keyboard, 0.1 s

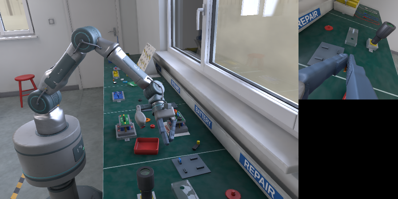R 53 522 775, 20 64 -74, -97 1 -25, 3. Base. Camera 629, -2 39 92, 100 5 0

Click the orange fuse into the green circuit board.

> a15 r5 w20 x3
